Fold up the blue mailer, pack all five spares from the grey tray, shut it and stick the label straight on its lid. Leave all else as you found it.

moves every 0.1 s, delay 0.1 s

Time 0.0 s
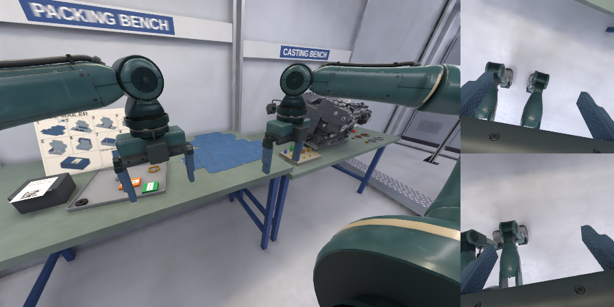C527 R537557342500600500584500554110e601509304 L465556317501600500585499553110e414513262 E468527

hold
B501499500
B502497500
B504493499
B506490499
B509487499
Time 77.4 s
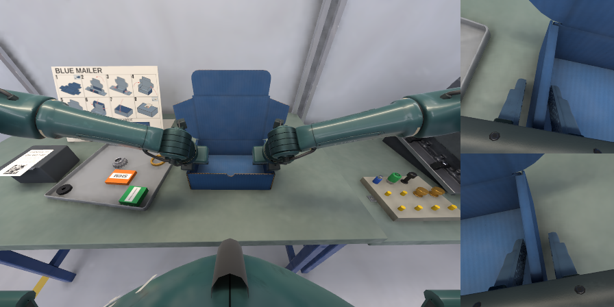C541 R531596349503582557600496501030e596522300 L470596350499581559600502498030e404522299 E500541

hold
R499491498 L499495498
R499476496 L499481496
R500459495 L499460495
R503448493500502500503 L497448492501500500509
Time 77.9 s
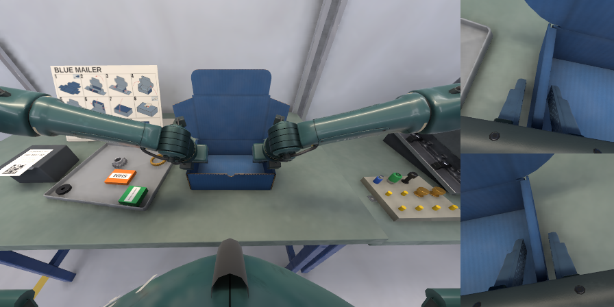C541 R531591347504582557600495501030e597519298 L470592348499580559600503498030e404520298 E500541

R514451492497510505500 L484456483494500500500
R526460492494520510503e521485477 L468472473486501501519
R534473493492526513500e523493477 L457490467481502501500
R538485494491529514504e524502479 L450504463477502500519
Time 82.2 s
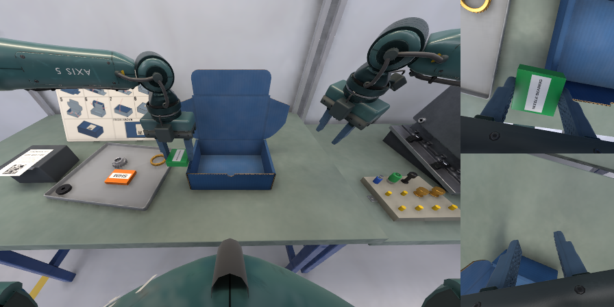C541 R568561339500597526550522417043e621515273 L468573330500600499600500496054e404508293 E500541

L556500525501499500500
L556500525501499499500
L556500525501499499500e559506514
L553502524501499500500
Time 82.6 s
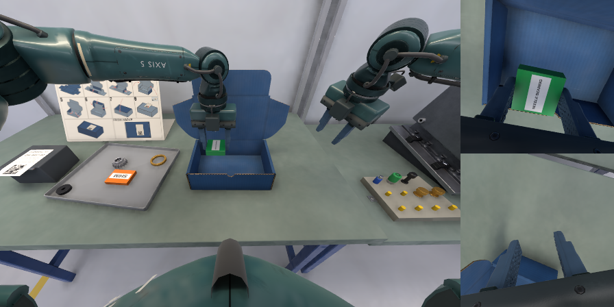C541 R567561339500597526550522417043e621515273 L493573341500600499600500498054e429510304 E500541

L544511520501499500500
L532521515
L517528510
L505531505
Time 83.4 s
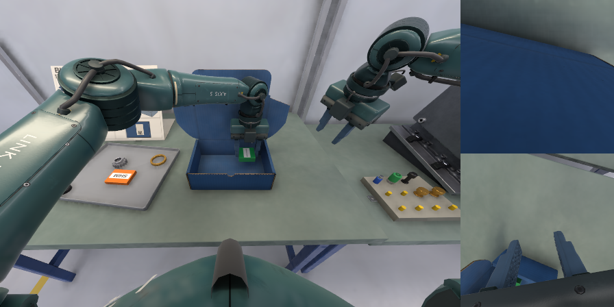C541 R567561339500597526550522417043e621515273 L515591350500600500600500500054e453523309 E500541

L499517500
L500509500500500500511
L500503500
hold
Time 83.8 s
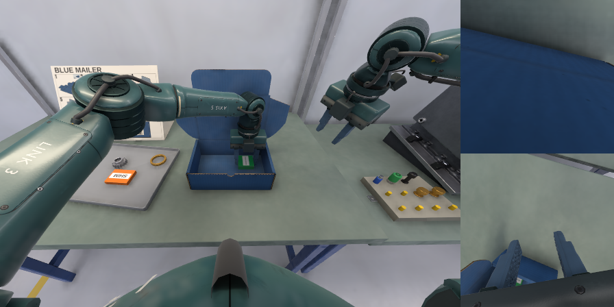C541 R567561339500597526550522417043e621515273 L515599350500600500600500500054e453528310 E500541

L500502500
hold
hold
hold
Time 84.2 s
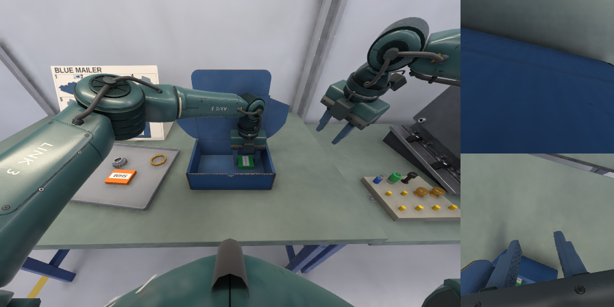C541 R567561339500597526550522417043e621515273 L515600350500600500600500500065e453528310 E500541

hold
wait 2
L499487501
L499473502500499500500e500483497
L500458501
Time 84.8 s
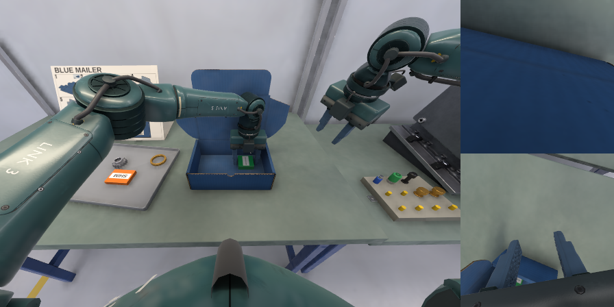C541 R568561339500597526550522417043e621515273 L515598350500600500600500500065e453527310 E500541

L497450500500500500503
L482453498
L465465495500499500504
L451481493500498500500
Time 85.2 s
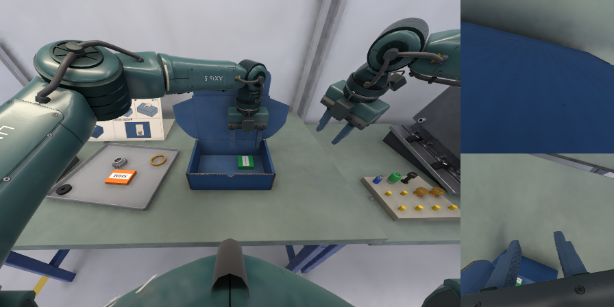C541 R567561339500597526550522417043e621515273 L511578350500600500600500500068e449516308 E500541

L442494492500498500503
L439500491499498500500e444492487
L437501491499498501504e446494483
L438501491499498501500e449498481
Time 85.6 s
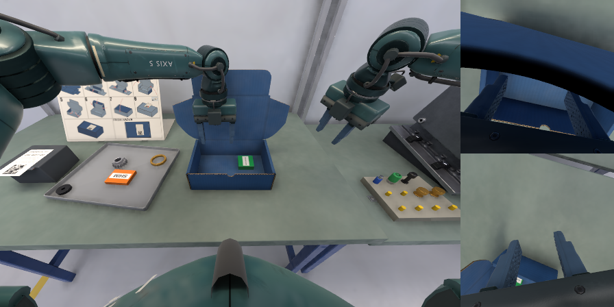C541 R568561339500597526550522417043e621515273 L487573347501600501600499503075e426510304 E500541

L438501493499497500500e451501478
L437501497500496500500
L438501500500495501500
L438502503499494501500
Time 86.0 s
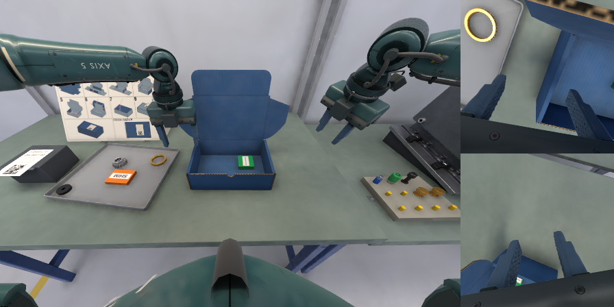C541 R568561339500597526550522417043e621515273 L460573344501600501600499507079e403511294 E500541

L442504508499494500500
L456515521500495500500e490510496
L474526529500496501500
L489530522
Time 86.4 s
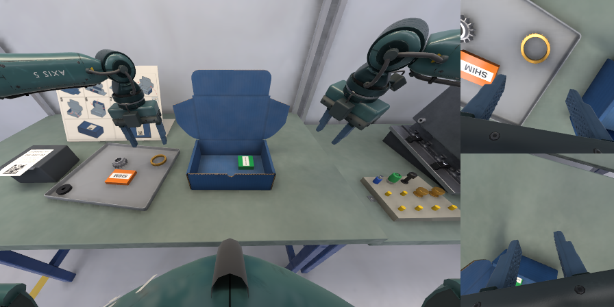C541 R568561339500597526550522417043e621516273 L436576349501600500599499516079e392516287 E500541

L497528509
L501516501
L501506500
hold
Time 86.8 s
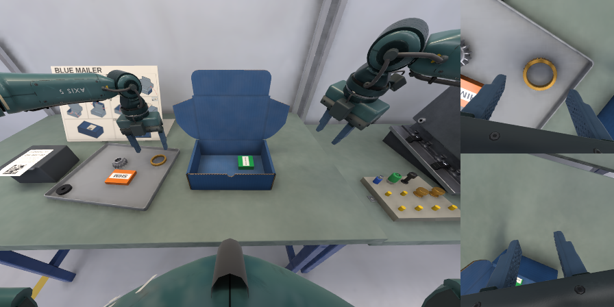C541 R568561339500597526550522417043e621515273 L433587354500600500598500518079e394520291 E500541

hold
L502507500500500500495
L503514500500500500493
L502519500
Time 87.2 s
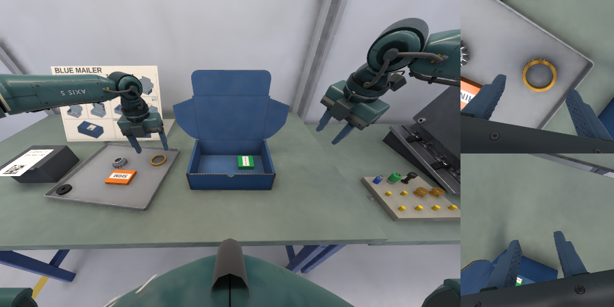C541 R567561339500597526550522417043e621515273 L433588354500600500598500518079e394521291 E500541

L502520499
L501519499
L500516500500500500477
L500510500
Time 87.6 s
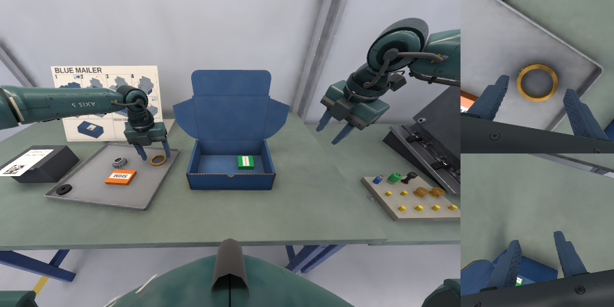C541 R567561339500597526550522417043e621515273 L434597354500600500598500518072e394524292 E500541

L500504500
L500501500
hold
L500501500500500500494
hold
L500499500
L500489500
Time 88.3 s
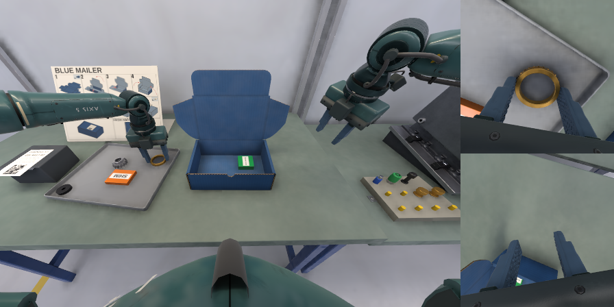C541 R567561339500597526550522417043e621515273 L434599354500600500598500518055e394525293 E500541

L500475500e500487496
L501460496e499480493
L504451491500501500500
L515453481500502500500
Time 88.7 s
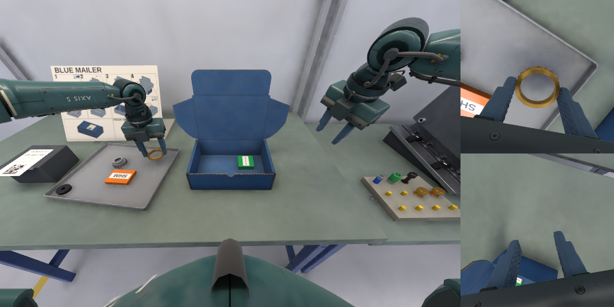C541 R568561339500597526550522416043e621515273 L434589353500600500598500518055e394520291 E500541

L528464474499503500500
L543480480499505500500
L556494490500507500500e527488517
L562500494500506500500e535490522
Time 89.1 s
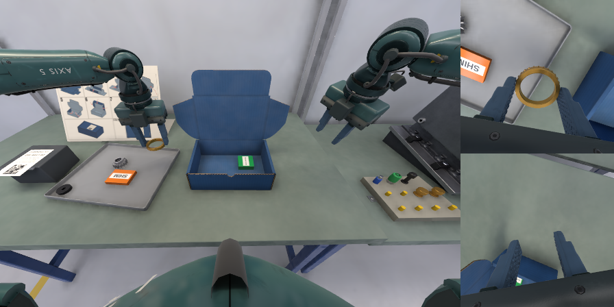C541 R568561339500597526550522417043e621515273 L446573345500600500599500513055e395513289 E500541

L562499494500505499500e538492521
L560500493500504499500e539494519
L561500492500503499500e542496518
L561500491e544497516
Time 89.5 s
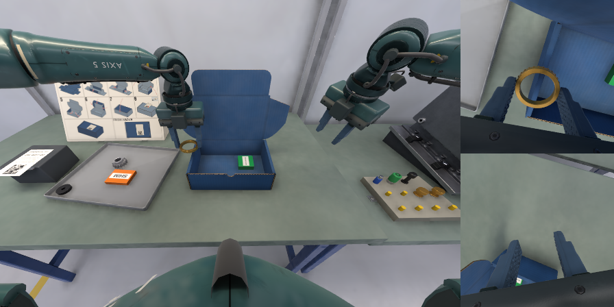C541 R568561339500597526550522417043e621515273 L473573342500600500600500505055e412509298 E500541

L560500491500502500500e547498513
L559499491e548499510
L558502491501502499500e548502508
L549510493e541506506
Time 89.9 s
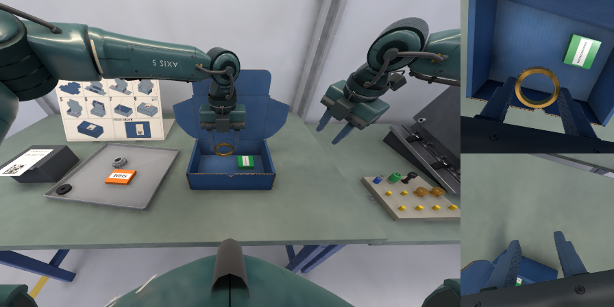C541 R567561339500597526550522416043e621515273 L499573338499600500600501502055e433508304 E500541

L535520495500501500500
L519527498
L506531499
L501531500
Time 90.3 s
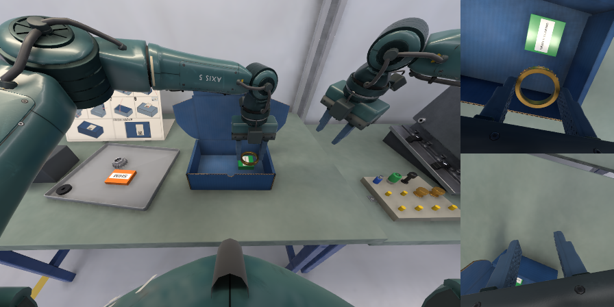C541 R567561339500597526550522417043e621515273 L516581335499600500600501500055e448513307 E500541

L500530500
L500529500
L499525500
L499517500
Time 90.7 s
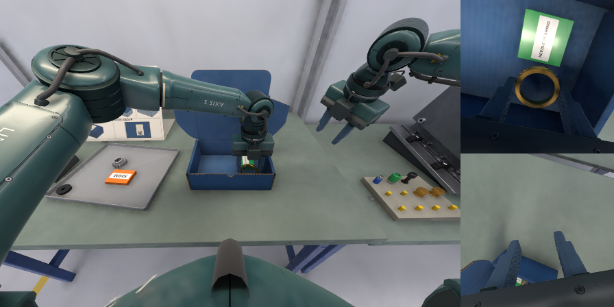C541 R567561339500597526550522417043e621515273 L516595335500600500600500500055e449520309 E500541

L500508500500500499511
L500503500
L500502500500500500500
L500501500
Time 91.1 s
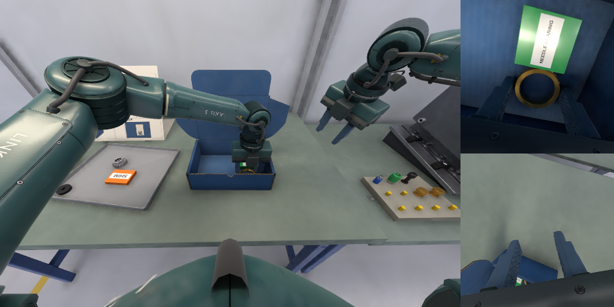C541 R567561339500597526550522417043e621515273 L516600335501600500600499500065e449522310 E500541

hold
hold
L500487500
L500473500e498484496
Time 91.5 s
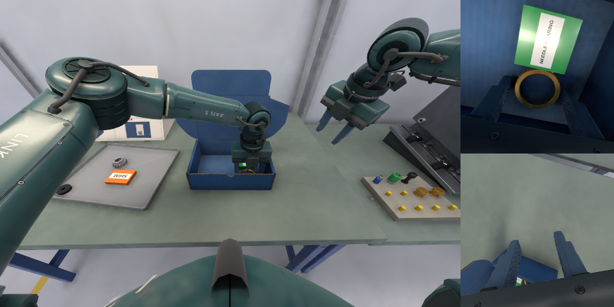C541 R568561339500597526550522417043e621515273 L516599335500600500600500500066e449522310 E500541

L500459500e498478494
L497450501e495475492
L482453503
L464464505
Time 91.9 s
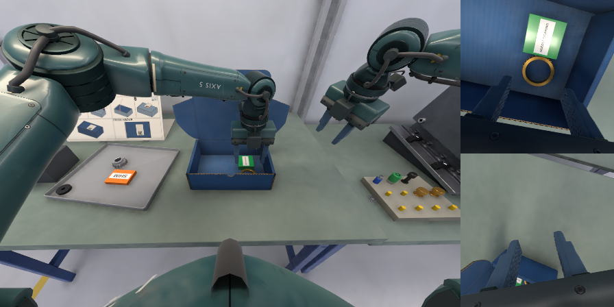C541 R567561339500597526550522417043e621515273 L514580335500600500600500500066e447513307 E500541

L450481508500499500500
L442494509500499501503
L439500509e452499489
L438501509499499500500e453500486
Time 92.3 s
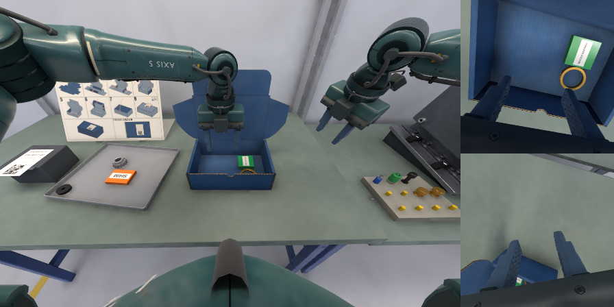C541 R568561339500597526550522417043e621515273 L492573339500600501600500501069e429509304 E500541

L439500509
L439500509500499501500
L438502508500498501500
L439504507500497500500e463507479
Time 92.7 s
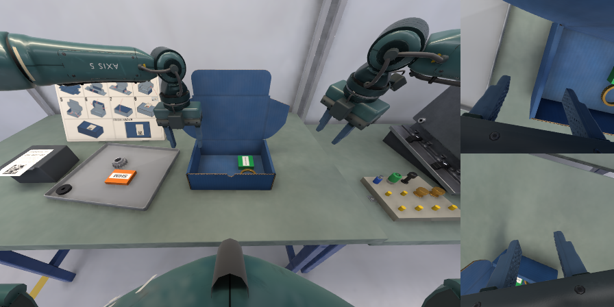C541 R567561339500597526550522417043e621515273 L464573343500600500600500503069e408510297 E500541

L439505506500496501500e467507478
L439504506500496501500e470509479
L438504506500495501500e472510478
L439505505500495500500e476511480
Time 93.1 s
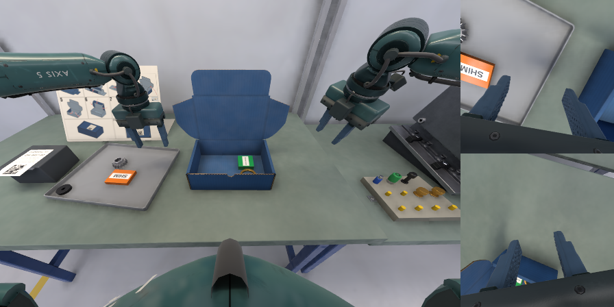C541 R568561339500597526550522417043e621516273 L437575346500600500600500509069e393514287 E500541

L438505506500496500500e479510480
L439506505500496501500
L443509505500496501500
L451514504500497501500
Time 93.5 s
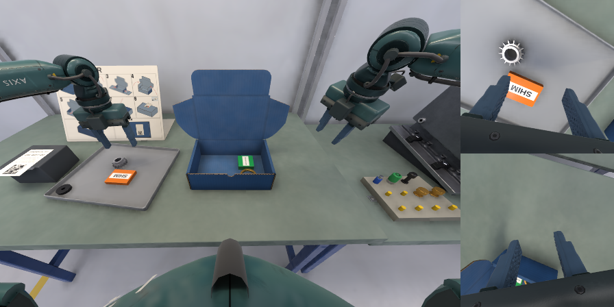C541 R567561339500597526550522417043e621515273 L410578348500600500599500515069e383519278 E500541

L471520503500498501500
L490524501
L499516500
L501505500500500500500
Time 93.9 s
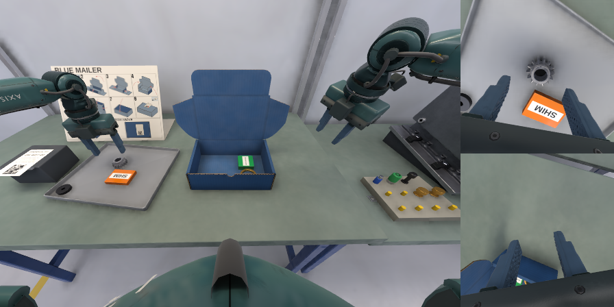C541 R568561339500597526550522417043e621515273 L399587349500600500598500518069e380524276 E500541

hold
hold
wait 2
L502507502500500500496
L503515503500500500493
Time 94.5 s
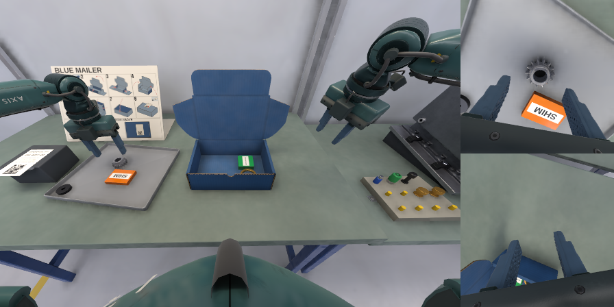C541 R567561339500597526550522417043e621515273 L400588349500600500598500518068e380525277 E500541

L503519502
L502520501e502503504
L501519500
L500516500
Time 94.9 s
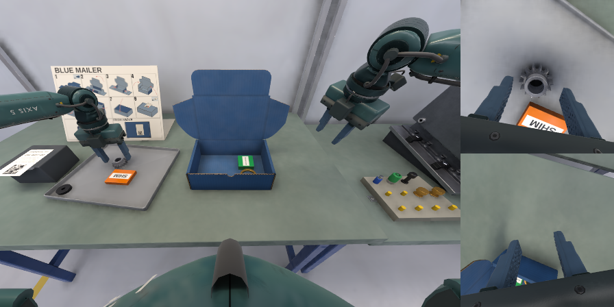C541 R567561339500597526550522417043e621515273 L401596350500600500598500518062e381526279 E500541

L500509500
hold
hold
L500500500500500500477
L500501500
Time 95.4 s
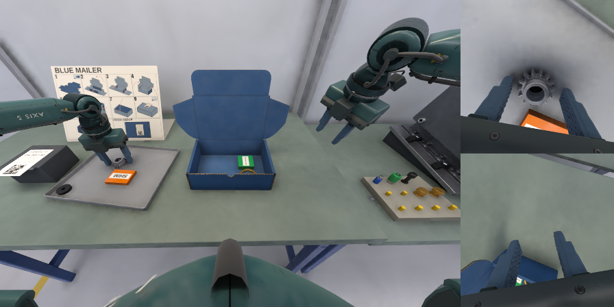C541 R567561339500597526550522417043e621515273 L401599350500600500598500518062e381528279 E500541

hold
hold
hold
hold
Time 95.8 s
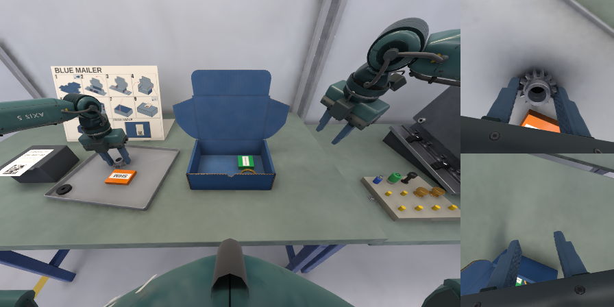C541 R567561339500597526550522417043e621515273 L401599350500600500598500518046e381528279 E500541

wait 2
L500488500
L502473500
L510459499500501500500
L521454497500502500500
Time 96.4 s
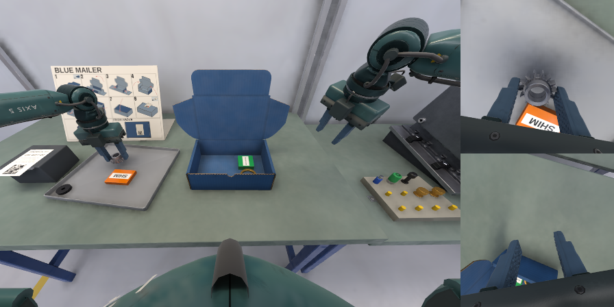C541 R568561339500597526550522417043e621515273 L401591350500600500598500518046e381526278 E500541

L538463495500503500500e508481503
L554476493500504500500e513483510
L560483492500505500500e516486514
L562486492500505499500e520486517
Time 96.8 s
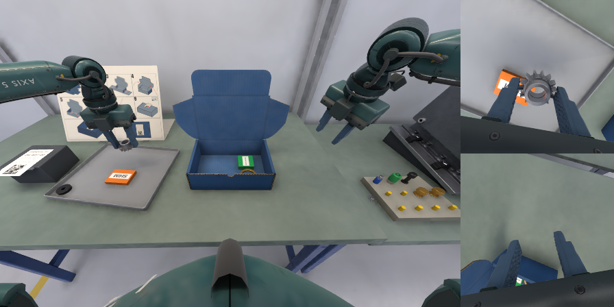C541 R567561339500597526550522417043e621515273 L424576347500600500599500511046e386517281 E500541

L563490493500505499500e524486519
L563495494500504500500
L563498495500503500500
L563499494500503499500
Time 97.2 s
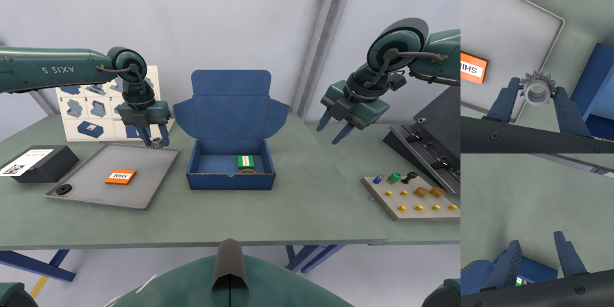C541 R567561339500597526550522417043e621515273 L448573344499600500600501505046e395513288 E500541

L563499492500503499500e538491521
L562500489500502499500e540491519
L562499486500502499500e541492516
L561501485
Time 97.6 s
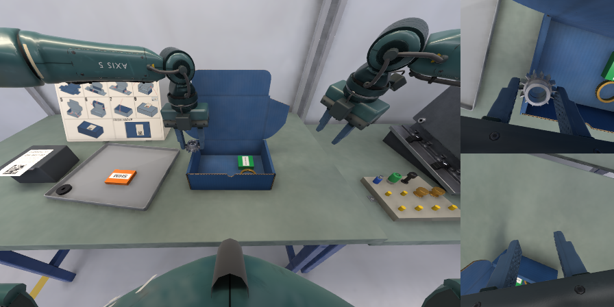C541 R568561339500597526550522417043e621515273 L480573339500600500600500501046e416508300 E500541

L553508487500501500500
L542517489
L524525494
L509530498
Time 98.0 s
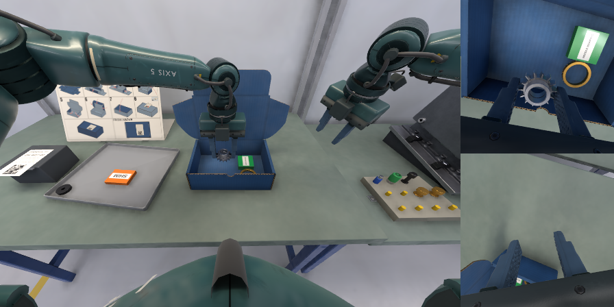C541 R567561339500597526550522417043e621515273 L497578334500600500600500500046e429509304 E500541

L501533500
L500533500e503512505
L500530500
L500526500
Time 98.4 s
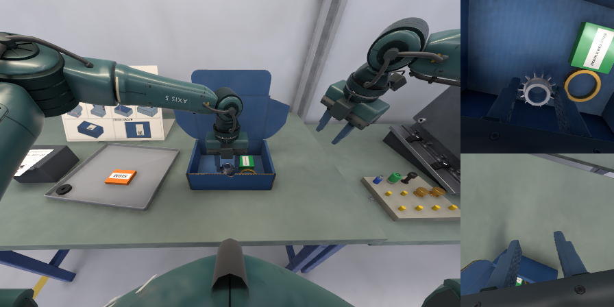C541 R567561339500597526550522417043e621515273 L499593334500600500600500500046e432515307 E500541

L499517500
L499509500500501500511
L500503500
L500502500
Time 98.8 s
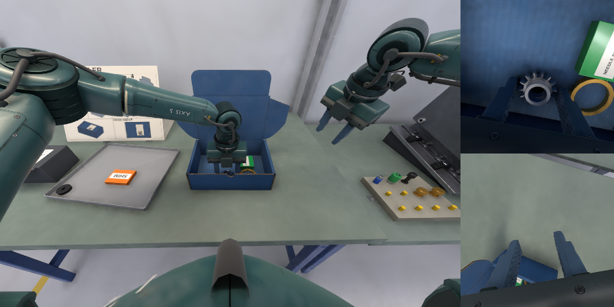C541 R567561339500597526550522417043e621515273 L498600334500600500600500500056e433519308 E500541

hold
hold
hold
L500487500
L500472500
